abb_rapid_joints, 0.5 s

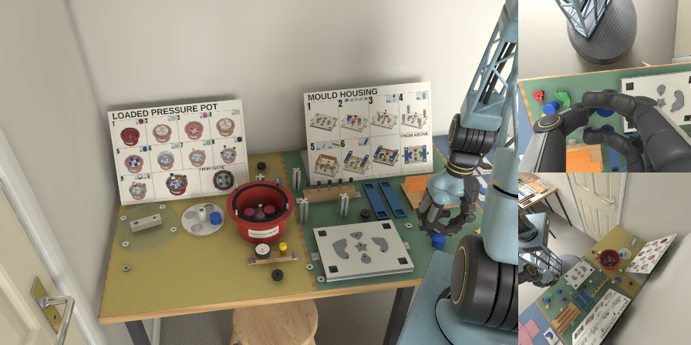R joints 74 24 4 141 3 20 -104, 192 -351 128, 1 10 -99, 86 50 6, 29, tips 0 -26 176, 30 -20 143, 0 26 179, -30 -21 143. Torso joints 559. Camera 137 536 974, 43 -64 -64, -85 -53 -4
MoveAbsJ [74.2,24.0,3.6,141.1,2.5,20.5,-103.5], vmax, fine, tool0;
g_MoveTo 28.9;
Set_thumb [0.0,-25.7,175.9];
Set_index [30.3,-20.4,143.3];
Set_middle [0.0,26.5,178.7];
Set_ring [-30.3,-20.5,143.0];
Set_torso [559.1];

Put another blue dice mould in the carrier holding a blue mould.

MoveAbsJ [56.9,23.3,6.5,134.9,2.6,26.8,-89.1], vmax, fine, tool0;
g_MoveTo 13.9;
Set_thumb [0.0,-19.4,174.5];
Set_index [30.3,-20.3,142.6];
Set_middle [0.0,16.9,176.2];
Set_ring [-30.3,-20.7,142.6];
